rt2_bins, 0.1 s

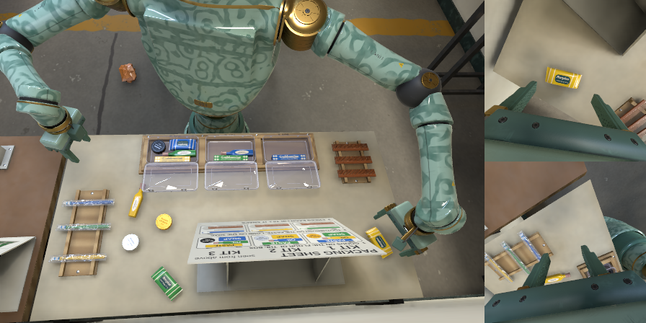R 396 -290 132, 1 0 -100, -100 0 -1, 60. L 419 620 75, 0 0 -100, -78 -63 0, 105. Base. Camera 703 200 883, -45 -4 -89, -21 98 6

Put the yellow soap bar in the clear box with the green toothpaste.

0 128 128 128 128 128 128 116 128 128 128 128 128 128 11 128 128 128
